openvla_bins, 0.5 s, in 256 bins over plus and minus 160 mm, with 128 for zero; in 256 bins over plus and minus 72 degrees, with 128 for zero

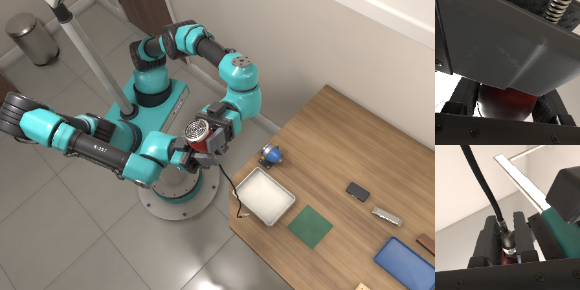R -9 24 909, 81 7 -59, 36 -84 40, 18. L -41 -11 856, -58 57 -58, 80 27 -54, 60. Camera 1396, -16 -46 -87

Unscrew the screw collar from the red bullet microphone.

129 127 128 128 128 128 90 128 128 128 128 128 128 137
